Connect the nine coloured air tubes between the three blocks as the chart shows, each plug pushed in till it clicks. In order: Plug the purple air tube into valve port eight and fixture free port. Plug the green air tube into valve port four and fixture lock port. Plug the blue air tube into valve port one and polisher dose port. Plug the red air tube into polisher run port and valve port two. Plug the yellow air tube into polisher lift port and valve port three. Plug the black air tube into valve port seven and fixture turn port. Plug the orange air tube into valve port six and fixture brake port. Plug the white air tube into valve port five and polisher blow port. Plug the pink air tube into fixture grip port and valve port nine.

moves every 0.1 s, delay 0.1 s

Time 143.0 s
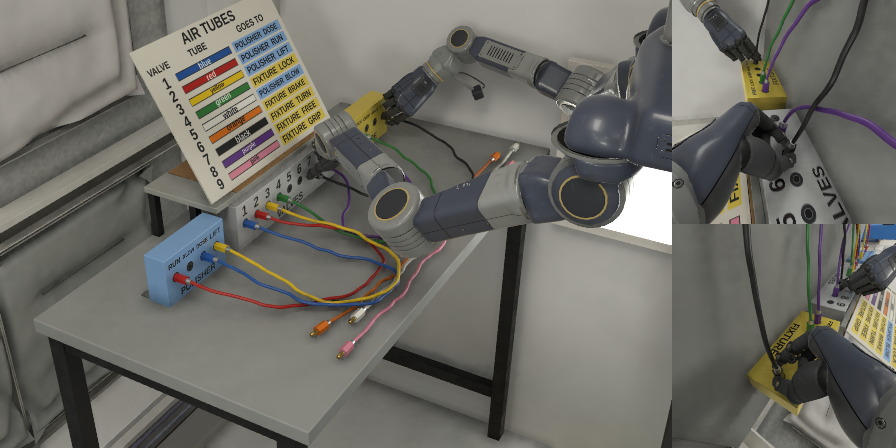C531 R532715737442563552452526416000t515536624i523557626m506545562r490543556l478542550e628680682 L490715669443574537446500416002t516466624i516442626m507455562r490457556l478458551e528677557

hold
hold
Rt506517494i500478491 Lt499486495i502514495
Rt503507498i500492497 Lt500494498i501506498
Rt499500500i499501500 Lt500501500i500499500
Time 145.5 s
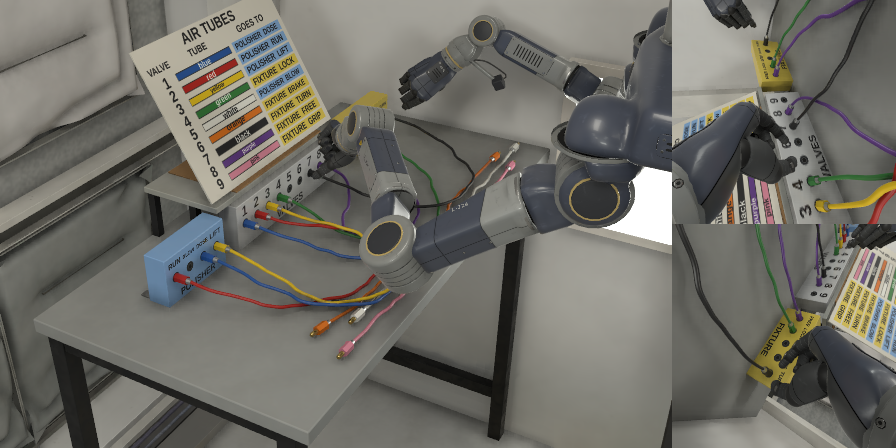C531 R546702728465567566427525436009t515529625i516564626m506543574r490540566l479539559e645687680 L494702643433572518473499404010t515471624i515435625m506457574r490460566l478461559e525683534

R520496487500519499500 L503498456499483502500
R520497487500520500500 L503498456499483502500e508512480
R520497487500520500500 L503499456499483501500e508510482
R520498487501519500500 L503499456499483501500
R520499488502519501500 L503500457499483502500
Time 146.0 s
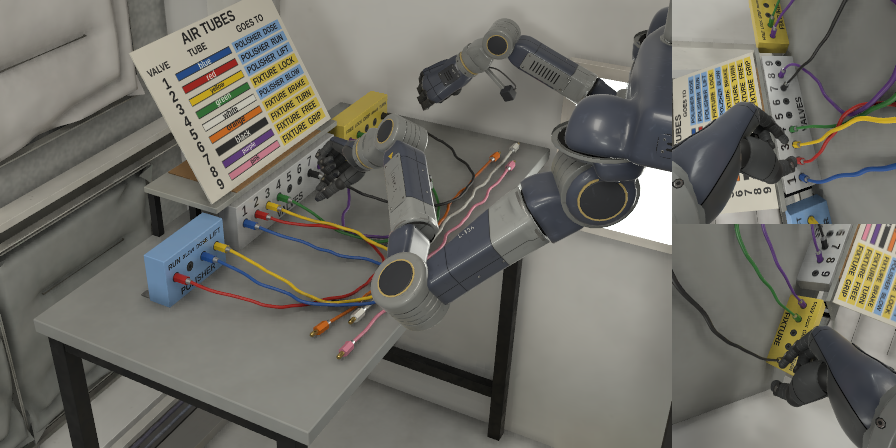C531 R556701722489568573410525463009t515529625i516564626m506543574r490540566l479539559e649692676 L494701621429570498502499400010t515471624i515435625m506457574r490460566l478461559e529690524

R520500488502520502500 L503501457498483502500
R520501488502519502500 L503503457498483501500
R520502488502519503500 L502504457499483501500
R520503488503519504500 L502505457499484501500e513509485
R520504488503519504500 L503505457498484501500
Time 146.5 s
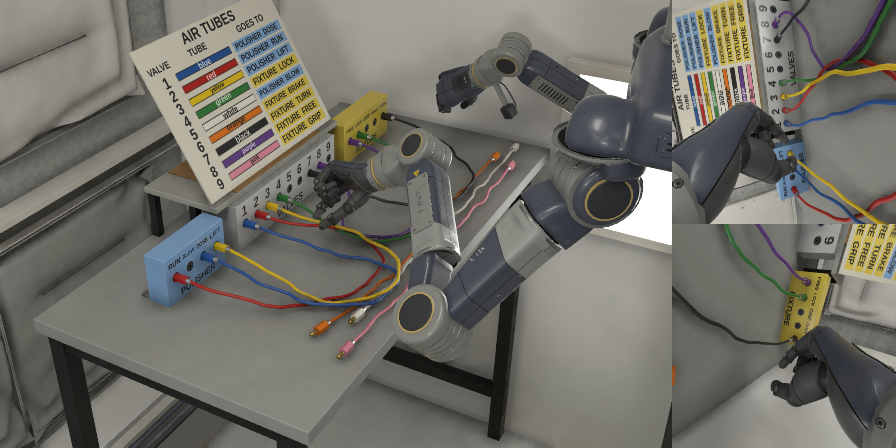C531 R569702715516565575402521502009t515529625i516564626m506543574r490540566l479539559e651701667 L495701595432568473536499407010t515471624i515435625m506457574r490460566l478461559e538698513

R519506489503518504500 L503507458498484501500
R519508490503518505500e502514482 L502509459499484501500
R520511490503518506500e504515479 L502512460499484502500
R519515490503518506500 L502515461499485502500
R518519491503517506500 L502519463499486501500
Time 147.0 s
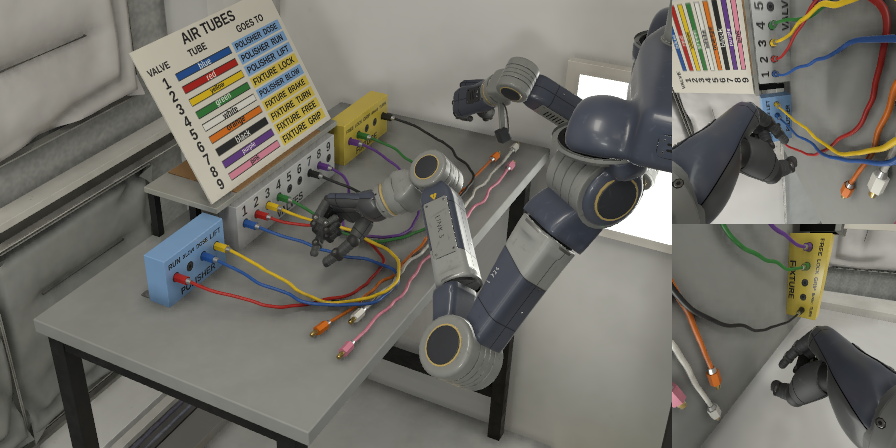C531 R579705709533563570406511533009t515529625i516564626m506543574r490540566l479539559e652708658 L495706574440566455559499420010t515471624i515435625m506457574r490460566l478461559e546703506

R517521491503515507500 L502522466499487501500e524508486
R513518493502511505500 L502518474499490501500
R508512495501507503500 L501512483500493500500
R505506498501504502500 L501507491500496500500
hold
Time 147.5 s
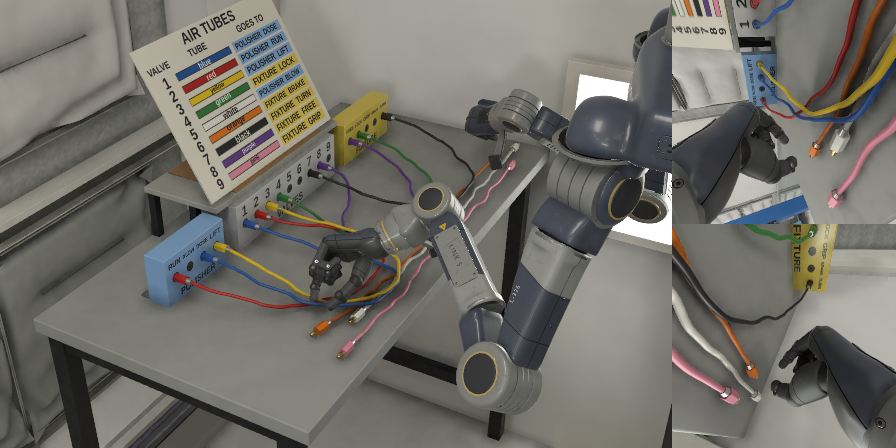C531 R587715705543564564417500555009t515529625i516564626m506543574r490540566l479539559e653716642 L495715557449565443575500434010t515471624i515435625m506457574r490460566l478461559e558708499

hold
hold
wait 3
R501500500 L500500500
hold
hold
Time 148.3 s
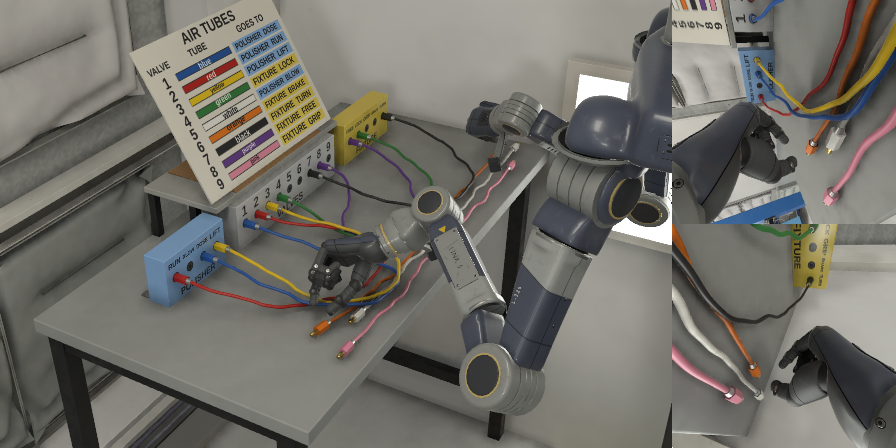C531 R587716705543564564417500556009t515529625i516564626m506543574r490540566l479539559e653716640 L495716557450564442576500435010t515471624i515435625m506457574r490460566l478461559e558708499

L502505500
L502512499
L502517498500499500500
L501519499
L501517499
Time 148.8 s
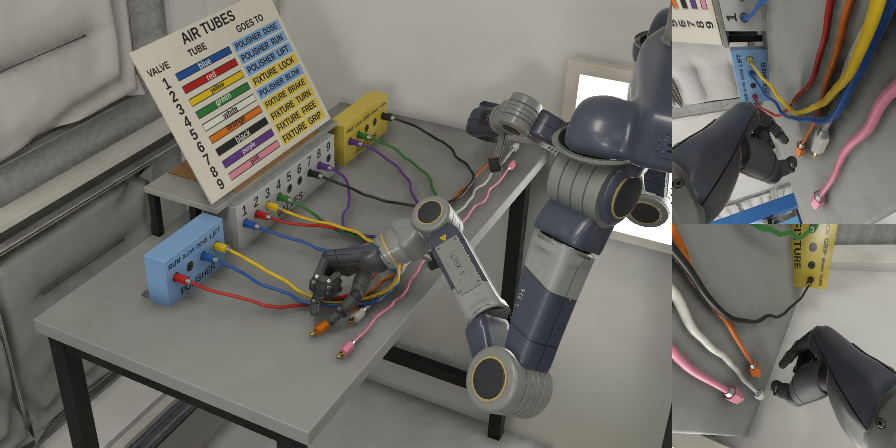C531 R587716705543564564417500556009t515529625i516564626m506543574r490540566l479539559e653716640 L496722557450564442576500435010t515471624i515435625m506457574r490460566l478461559e561709498

R501500500 L501511499
L501505500
hold
hold
Lt501495499i501505499m500500499r500500499l500500499
Lt501491498i501509498m500500497r500500497l501500497
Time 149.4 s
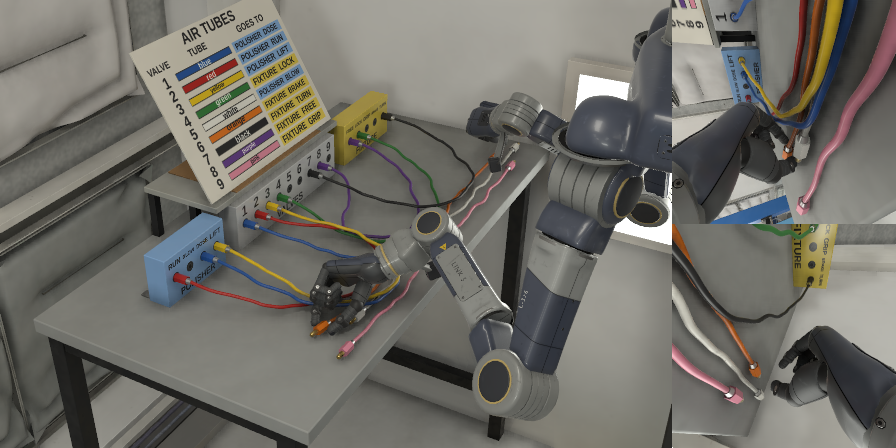C531 R587716705543564564417500556009t515529625i516564626m506543574r490540566l479539559e653716640 L496726557450564442576500435010t514471624i515435625m506457574r490460566l478461559e563709497

Lt501490498
Li501507498m500500497r500500497
Lt501494498m500500497r500500497l501499497
Lt501494498i501506498m500500497
Lm500500497r500500497
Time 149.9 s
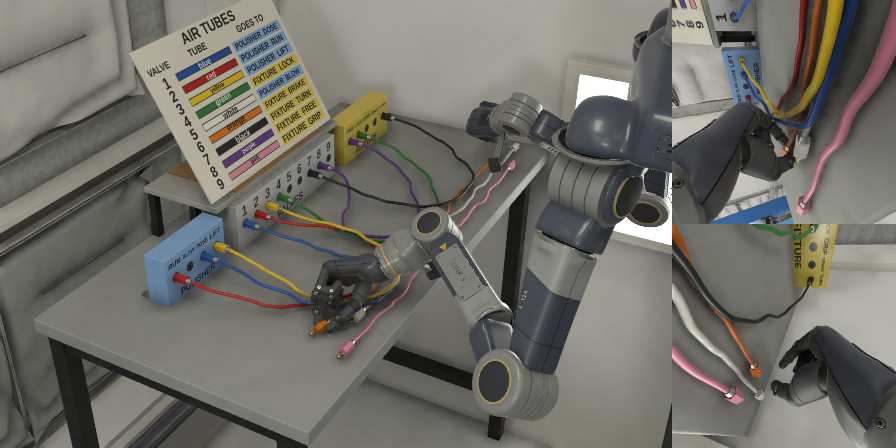C531 R587716705543564564417500556009t515529625i516564626m506543574r490540566l479539559e653716640 L496726557450564442576500435002t515465623i516440624m506456570r490460562l479460555e563709497

Lm500500497r500500497l500500498
L501498499m500500497l500500498
L501495499m500500497r500499497l500500498
L501491499
L501488499m500499498l500499499
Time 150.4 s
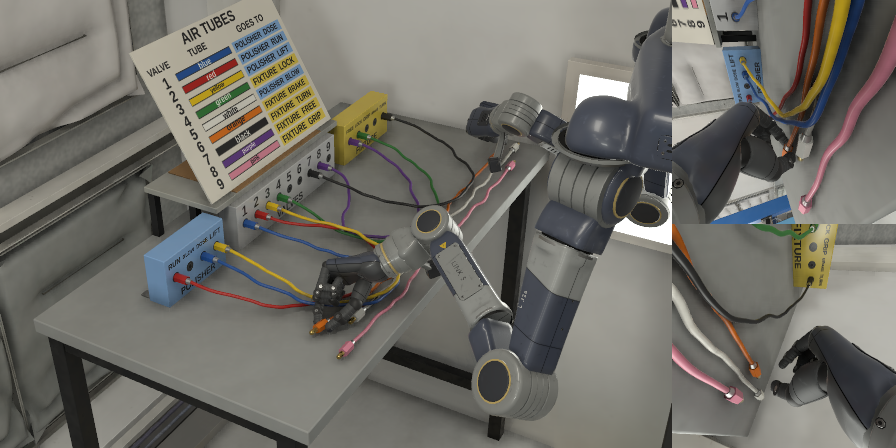C531 R587716705543564564417500556009t515529625i516564626m506543574r490540566l479539559e653716640 L496725557450564442576500435002t515465623i516440624m507456565r490460558l479460552e563709497

L501490500
L501495500m500499498r499499499
hold
hold
Lr500498499l500499499
R499500496500499500500 L498498496t500491497i501509497
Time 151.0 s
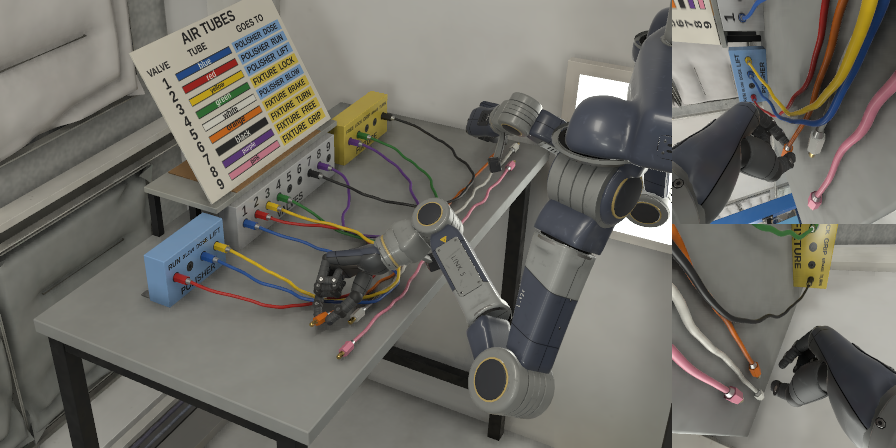C531 R587716705543564564417500556009t515529625i516564626m506543574r490540566l479539559e653716640 L496721557450564442576500435002t515465623i516440624m507455563r490459556l479459551e561709498

R495500491500497500500 L493496490t501490497i502510497
R491499486500495500500 L490495485
R490499485500495500500 L489495484
R492500488500496500500 L491496487i501510497
R497500494 L496498494
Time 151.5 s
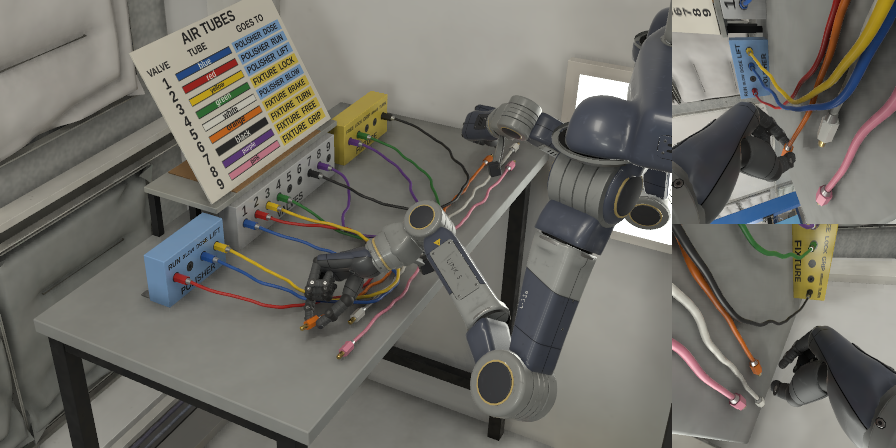C531 R583716700539564566414500551009t515529625i516564626m506543574r490540566l479539559e653717639 L491720551450564442576500435002t515464623i517440624m507455563r490457556l478458551e562707494

hold
R501500500 L501499500
hold
hold
hold
hold
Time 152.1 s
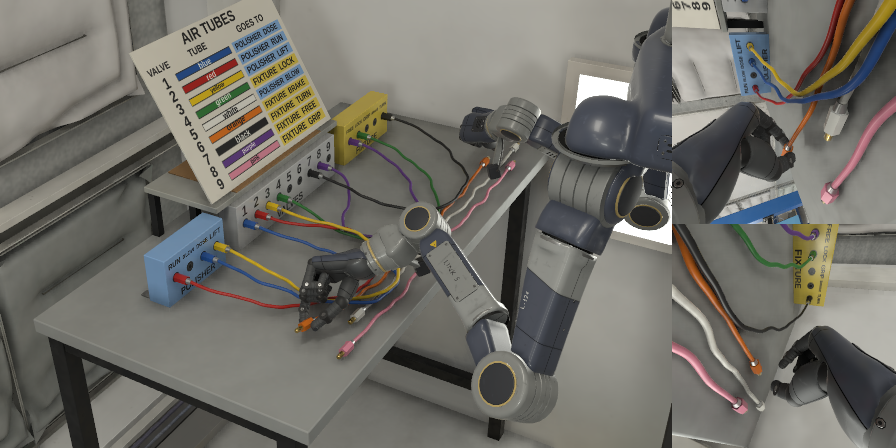C531 R582716699538564567413500550009t515529625i516564626m506543574r490540566l479539559e652717639 L490719550450564442576500435002t515464623i516440624m507455562r490457556l478458551e562707493

hold
R500505499500499500500
R498512498e503501493
R498517498500499500500
R499519498500499500500
R500517498
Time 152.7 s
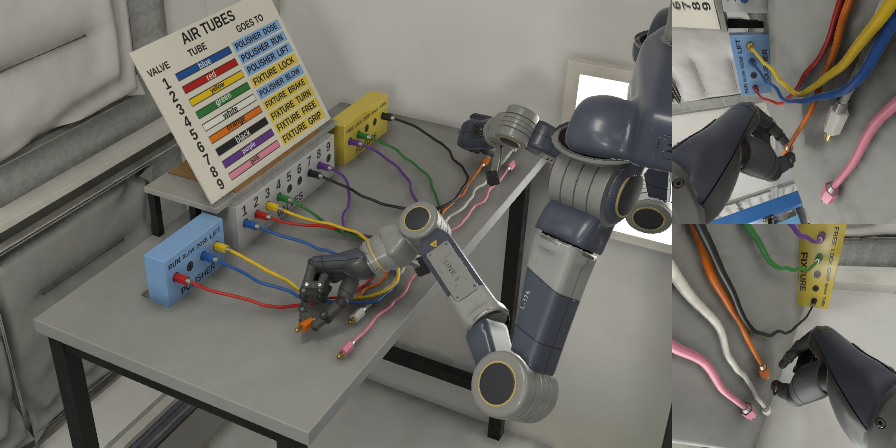C531 R581722698538564567413500549009t515529625i516564626m506543574r490540566l479539559e653718633 L490719550450564442576500435002t515464623i516440624m507455562r490457556l478458551e562707493

R500512499
hold
hold
hold
Rt500506500i500494500
hold
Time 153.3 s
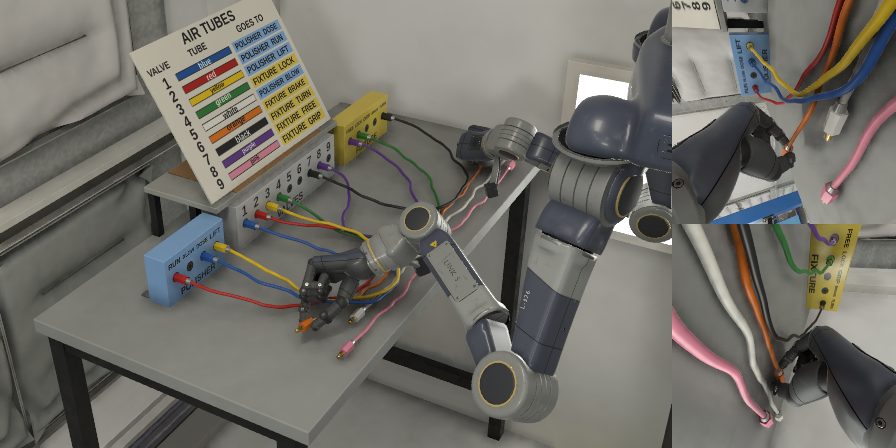C531 R581726698537564567413500548009t515529625i515564626m506543574r490540566l479539559e654719630 L490719550450564442576500435002t515464623i516440624m507455562r490457556l478458551e562707493

Rt501506500i501493500
Rt500506500i501493500
Rt501506498i501492498
Rt502514495i503484494m500500498r500501498l500501498
Rt503522490i505477489m500500497r500500497l501500497
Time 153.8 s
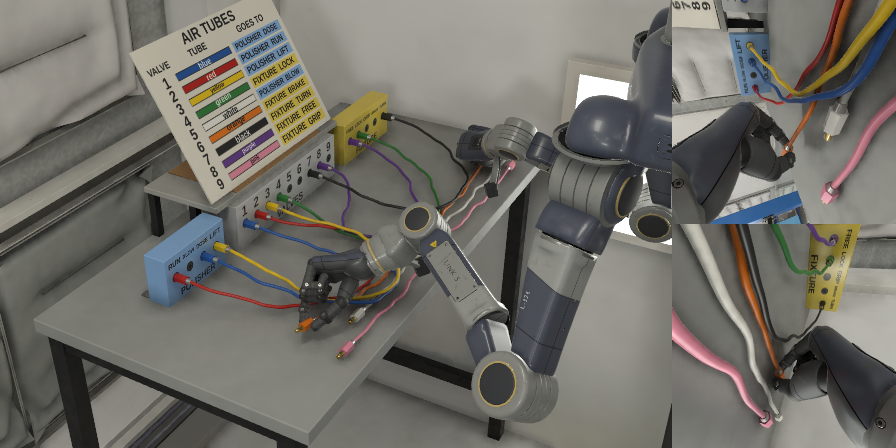C531 R581726698537564567412500548002t515534625i515559627m506543574r490540566l479539559e654719630 L490719550450564442576500435002t515464623i516440624m507455562r490457556l478458551e562707493

Rt502517494i503483493m500500497
Rt501514495i502487495m500500497r500500497l501501497
Rt501511497i502490497m500500497r500500497l501501497
Rm500500497
Rm500500497r500500497l500500498
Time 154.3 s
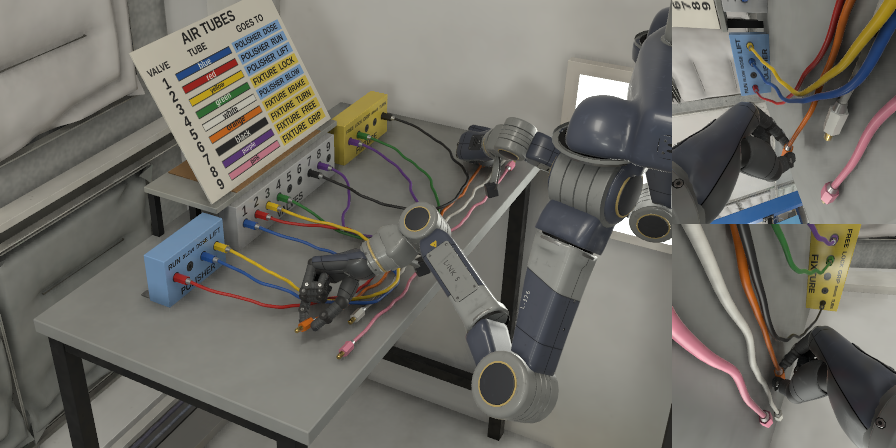C531 R581726698537564567413500548001t515535624i516558626m506543570r490540561l479540555e654719630 L490719550450564442576500435002t515464623i516440624m507455562r490457556l478458551e562707493

Rt501512496i502488496m500500497l500500498
Rt501515495i502486495m500500497r500501497 Lt500490497i502511496
R501499500t502517494i503484494m500500497l500501498
R501496500t501514495i502486495m500500497
R501492500t501511497i502489496m500501498r500501499
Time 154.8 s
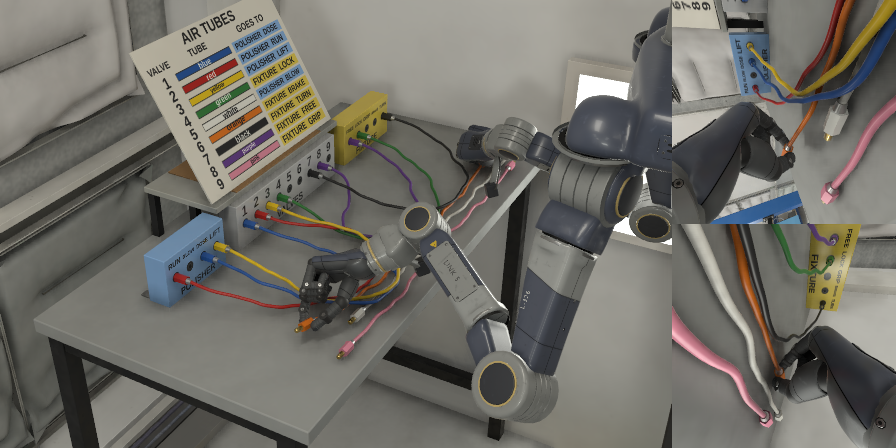C531 R581726698537564567413500548001t515535624i516558626m507544565r490541558l479540552e654719630 L490719550450564442576500435002t515465623i516441624m507455562r490457556l478458551e562707493

R501488499t501510497m500501498l500501499
R501489499m500501499r499501499
Rr499501499
hold
hold
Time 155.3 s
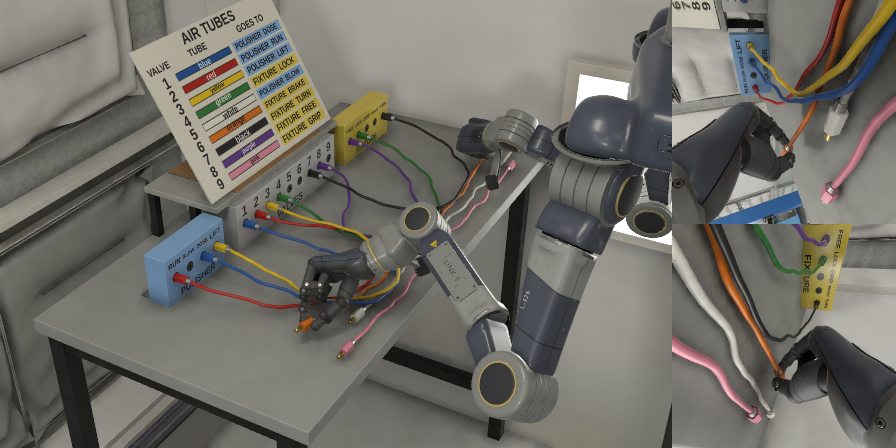C531 R581722698537564567412500548002t515534624i516558626m507545563r490542556l478542551e653718633 L490719550450564442576500435002t515465623i516441624m507455562r490457556l478458551e562707493

R502494500 L501496499
R503487499t502514495i502487495r500501500 L503492499
R506478497t502515495i502486495 L508483497
R512470494500502500500 L514475493500499500500
R520470488500505500500 L523472488500497500500
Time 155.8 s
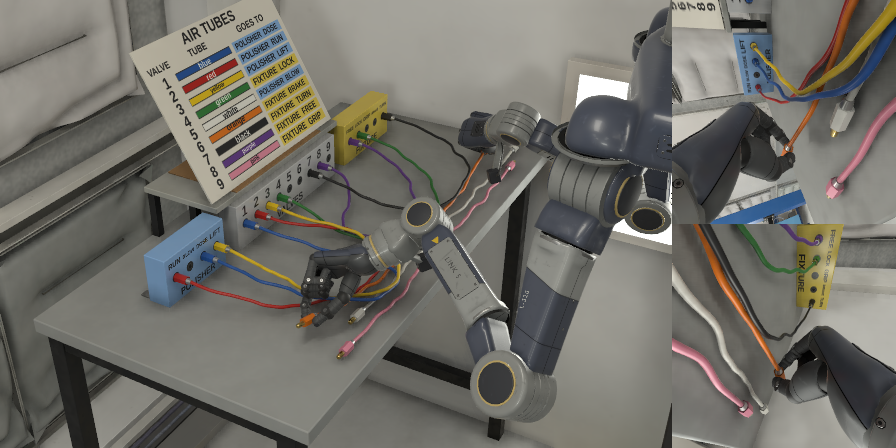C531 R582716697537564567412500548002t515535624i516558626m507545563r490543556l478542551e652717637 L491716550450564442576500435002t515465623i516441624m507455562r490457556l478458551e561706493

R527475484500508500500t501516495i502484494 L532475484500496500500t501488497i502512496e503499495
R528483484500511500500t502519493i503481492 L534483485500495500500e506500496
R524489487500513499500t502522492i504478491 L530489489499495500500t502485495i503515495
R507491496499507499500t503525490i505476489 L516491503499498499500t502483493i503518492
R489490506499499498500t503528488i505473487 L499490519499503498500t502480492i503521491
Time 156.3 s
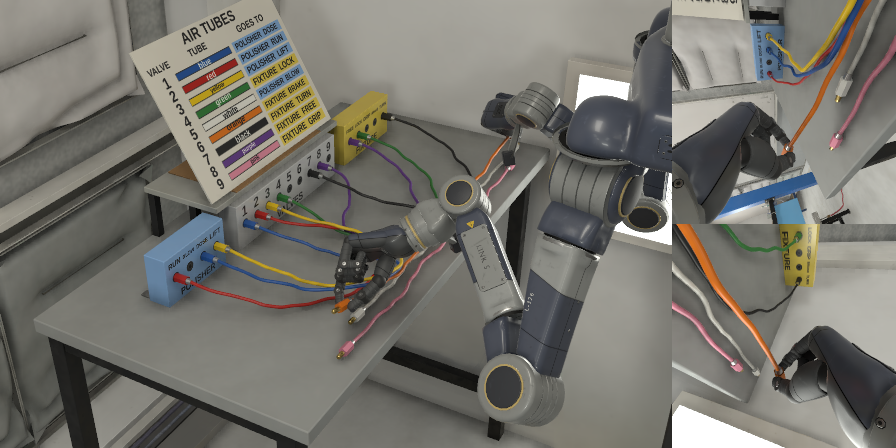C531 R594704689548564560422500563001t515535624i517558626m507545563r490543556l478542551e649717641 L507704542454564438581500441001t515464624i517441625m507455562r490457556l478458551e562707493

R474488514499492498500t503526489i504475488 L486488533498508497500t502482493i502520492
R466486518498488498500t502517494i503482493m500500499r500500499 L478486541498511497500t502490496i501511496
R463487519498485498500t502515495i502484494e485481535 L477486545499513498500t502489496i502512496e459484524
R464489519498483499500t503519493i504481492e490482528 L478488546500515498500t502486495i502515495e464482520
R466491518498482499500t503522492i504478491 L480490546501516498500t502482493i503518493e471483519
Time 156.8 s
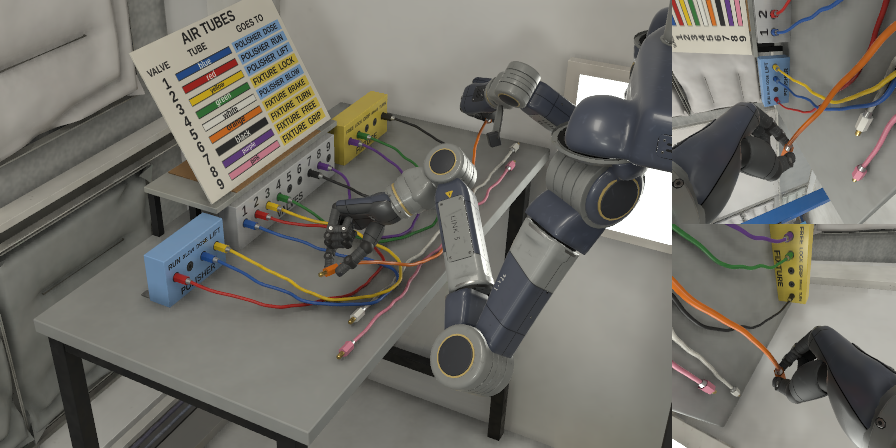C531 R580698697540564565413505549001t515535624i516558626m507545562r490543556l478542551e642709657 L499698561448565444570495429002t515465623i516441624m507455562r490457556l478458551e546703506

R468492518498481500500t503525490i504476489 L482492546501516499500t503479492i504520491e476485518
R470494517498481500500t504527488i503473487m500500501 L484494545501516499500t503476490i504523489e480486516
R472495516499481500500t505530486i503470484 L487495544501517498500t504474488i502525487e483487515
R475496515499480501500 L490496542501517499500t506475489i497525487e486488513
R478497514498480501500i506471485 L492497540502517499500t509474489i500526487
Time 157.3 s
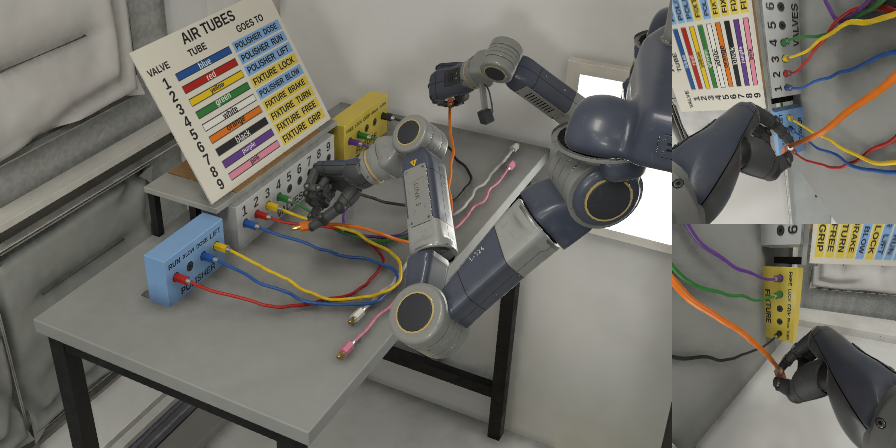C531 R561694708518566573402508516001t514536624i516558625m507545563r490543556l478542550e639701668 L490694587437567461546493412000t511463623i521442624m507455562r490457556l478458551e534695517

R481498512498481501500t506529486 L494498539502517499500t510473488
R483499511499481501500 L496499538502516500500
R485501511499481502500 L498500537502516500500
R486501511498481502500 L499501536502517500500
R487502509499481502500 L500502535502517500500
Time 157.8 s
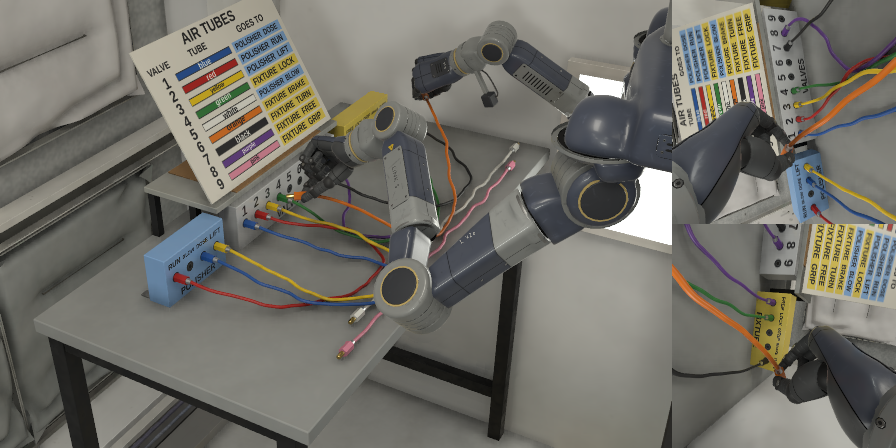C531 R549694715490569572402507480000t515536624i516558625m507545563r490543556l478542550e642697673 L488693610430569483517494402001t514464623i517442624m507455562r490457556l478458551e529690525

R488503508499481502500 L501503534502516500500
R490504508499481502500 L502505533503516501500
R490505507500481502500 L503506532503517501500e496494506
R490507506500481503500 L504508532502517501500
R490508506500481503500 L504510532502516502500
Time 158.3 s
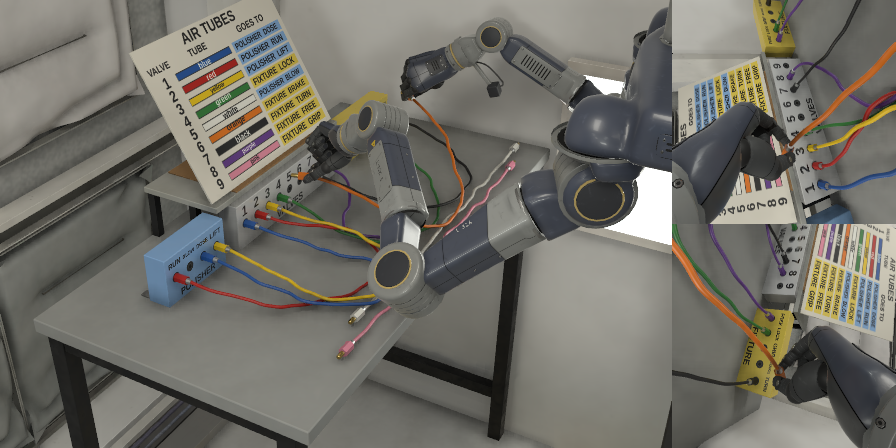C531 R541696721464569563415504447000t515536624i516558625m507545563r490543556l478542550e643692676 L489695631428569508486497401001t515464624i517442624m507455562r490457556l478458551e527687530

R491513506500481503500 L504514531503516502500
R491517506501482503500t504522491i504477490m500500499 L504518530503516502500
R491522506501483503500t503519493i503480492 L504523529502515502500
R491525505501484502500t503513496i502486495 L503527526502513502500
R493525504501488502500t502513496 L501527519501510502500t507472487i504525488
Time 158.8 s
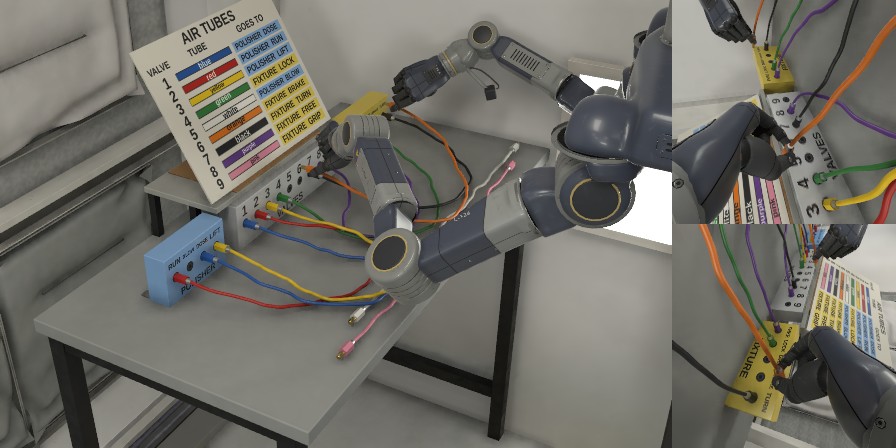C531 R535704724441566546438500421001t516536624i516558626m507545562r490543556l478542550e637690678 L492704650432566531458499409001t515464624i517442624m507455562r490457556l478458551e527685537

R495522502501493501500 L500524511501506501500
R498516500501497500500m500500501 L500516504501503500500
R499509499 L500509500t503479492i503518493
L500504498t501488496i502510497
R501500499 Lt499489497
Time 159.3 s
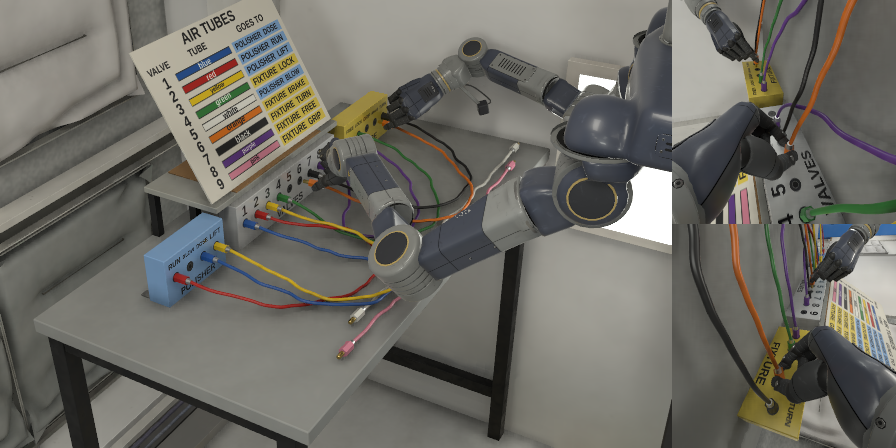C531 R532715726435565539449500414002t516535624i516558626m507545563r490543556l478542550e632689678 L492715657435565539449500414001t519464623i516442624m507455562r490457556l478458551e528687541

hold
hold
hold
hold
R500498498
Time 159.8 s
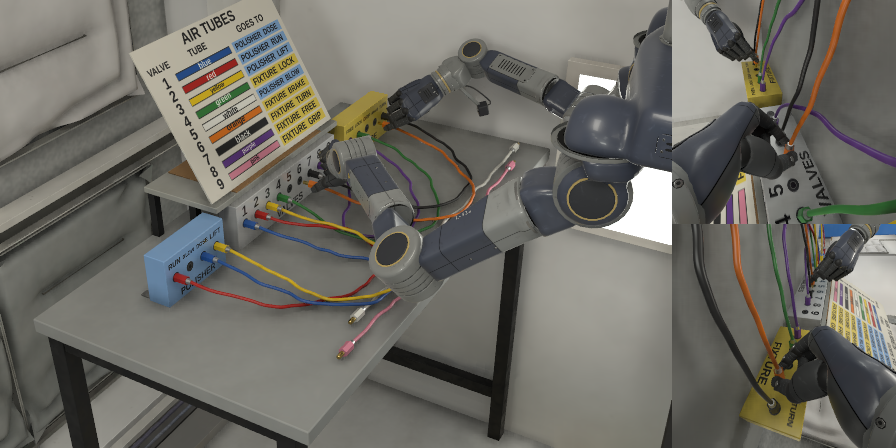C531 R532716726435565539448500414002t516535624i516558626m507545563r490543556l478542550e632689678 L492715657435565539449500414002t518465624i516441625m507455562r490457556l478458551e528687540

R500498497 L501499498
hold
hold
Lt499488496i501512496
hold
L500499499500501500500
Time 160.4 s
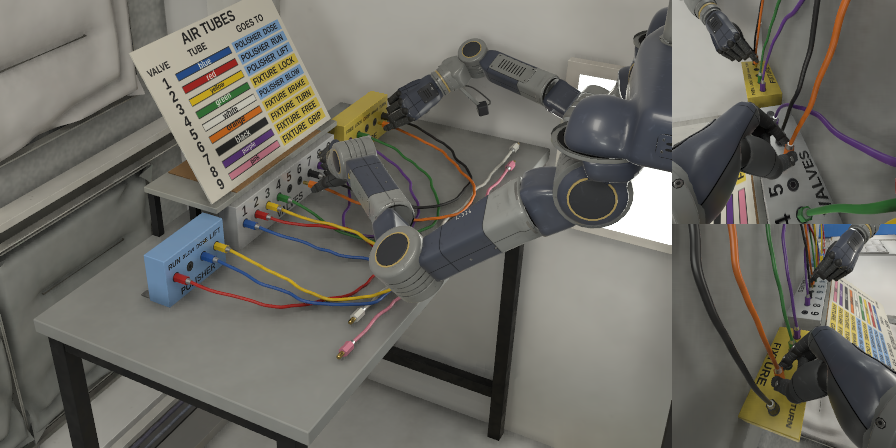C531 R532715726435565539448500414002t516535624i516558626m507545563r490543556l478542550e632689678 L492715657435565539449500414002t518465624i516441625m507455562r490457556l478458551e528687540

R500498500500499499500 L499498499499503499500
R499498501501498497500t500514495 L499497499498505497500e493488503
R498498501501497496500 L498497499498506496500
R498498500501497496500 L497498499498506496500
R498498500 L497498501499504497500
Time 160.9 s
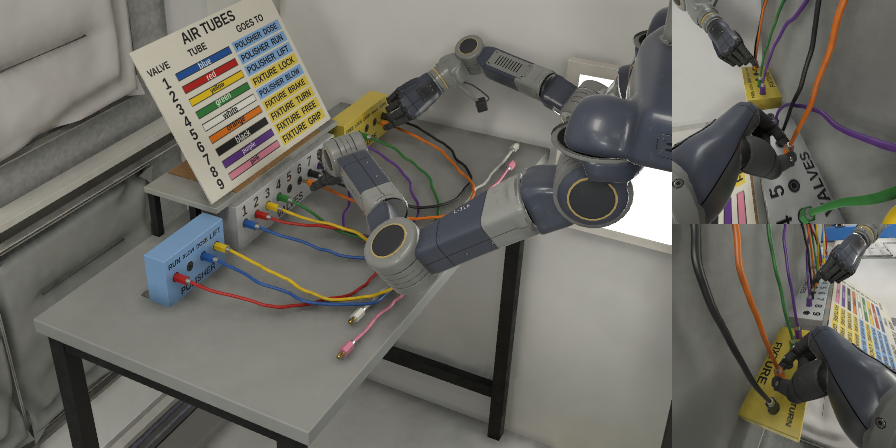C531 R532715727436567538451502413002t516535624i516558626m507545563r490543556l478542550e629686679 L492715657440568541443499418002t517464624i516441625m507455562r490457556l478458551e526683541

R498498501 L496498501
R496499501 L496498502t499489496
R495499501 L495498502
R497498500500500500500
L499499499
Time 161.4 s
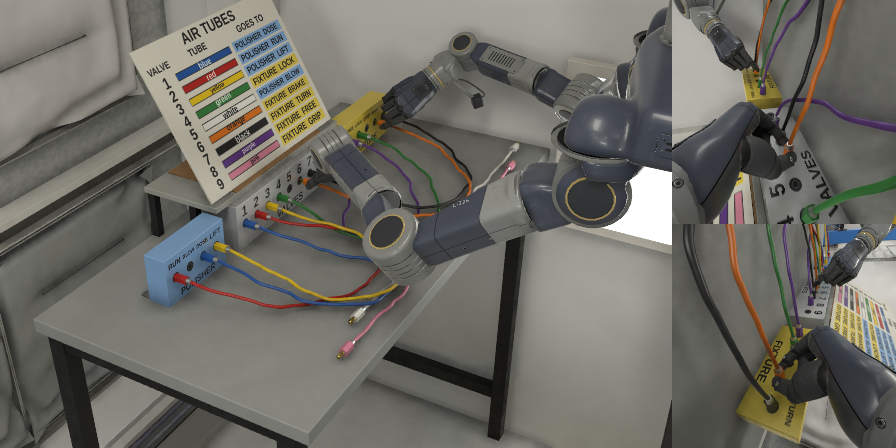C531 R530715728437568537452503412001t516535624i516558626m507545563r490543556l478542550e626683680 L489715658443570542440500420002t517464624i516441625m507455562r490457556l478458551e526681544

Rt501517494i503482493 Lt499486495i503515494
Rt501520492i503479491 Lt499483493i503518492
Rt502524490i504475488 L500500499501500501500t499478491i504523490
R497500500501500502500t502527489i505473487 L498500500502501503500t500475489i505524488
R495500502502501503500t503530487i506470485 L495501501503502505500t500473488i505527487
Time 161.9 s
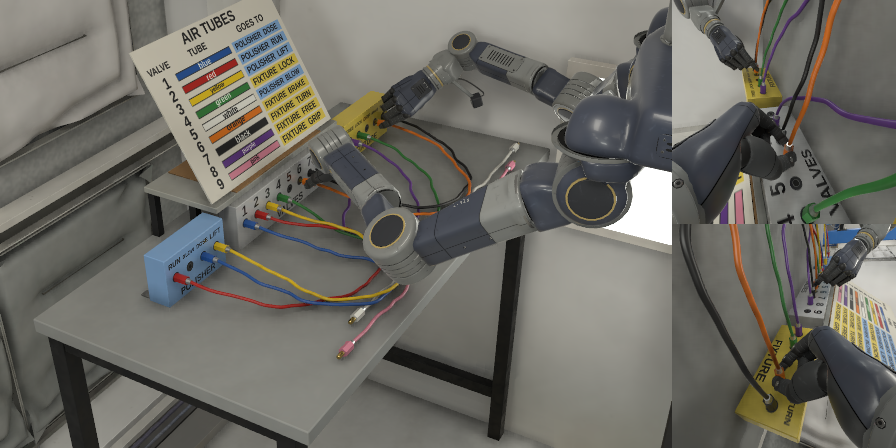C531 R530715728437568537452503412001t516535624i516558625m507545563r490543556l478542550e626683680 L489715658443570543440500420001t517464624i516441625m507455562r490457556l478458551e526682544

R493499503 L493500503
R491499504 L491499504502501501500
R490498505500500501500 L489498504
R490499506 L488499504
R492499505 L489499504
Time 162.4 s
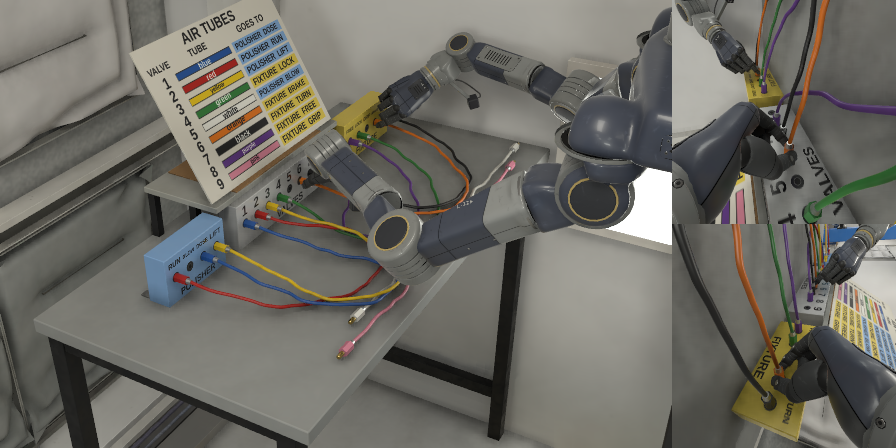C531 R527715729435566538452503412001t518536624i516558625m507545563r490543556l478542550e622681680 L487715660441566547438500422000t519464623i516441624m507455562r490457556l478458551e527682547

R494499503 L493498502
R498499501 L497499500t500473488
R502500498e509504501 L501500498
R503500498 L502500498500499501500
R502499498 L502499498
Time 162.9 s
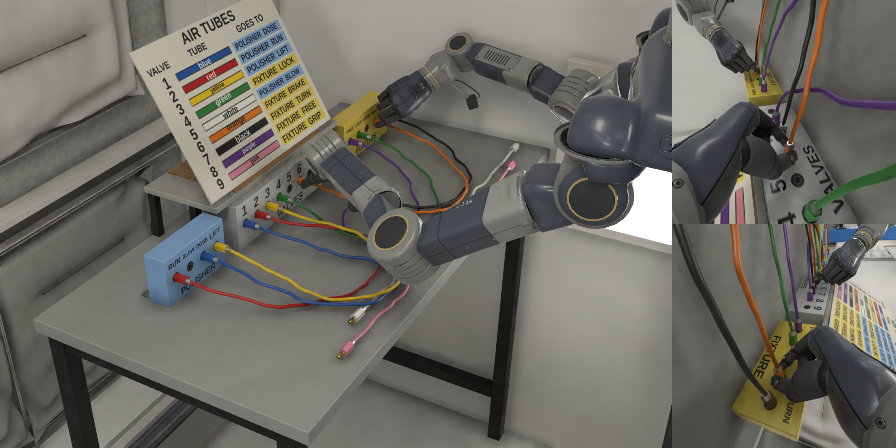C531 R527715729435566538452503413001t517536624i516558625m507545563r490543556l478542550e625682681 L487715660441566546438500421000t519464624i516441624m507455562r490457556l478458551e527683545

R500499499 L500499499
R498499500 L498499500
Lt500476489i504524489
R498499500 L498499500t500473487i505526487
hold
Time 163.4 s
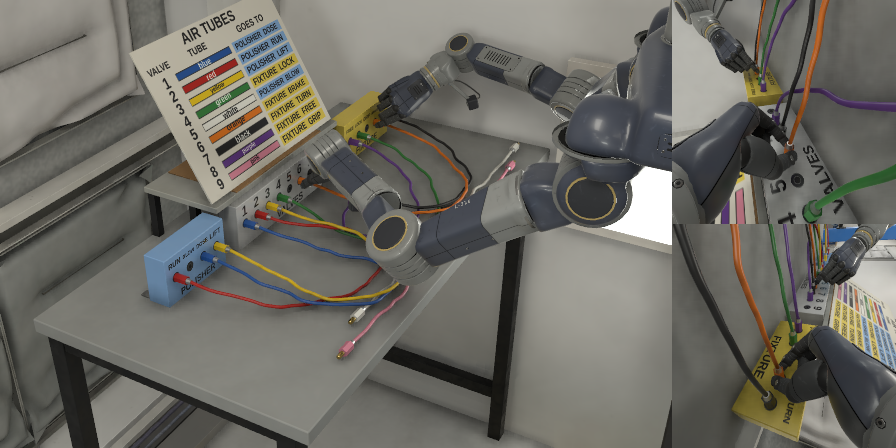C531 R527715729435566538451503413001t517536624i516558625m507545563r490543556l478542550e624682681 L487715660441566546439500421000t519464624i516441625m507455562r490457556l478458551e527683545

Lt500473488
R500499499500500500500 L500500499
hold
Rt503530486
hold
L501499499
hold
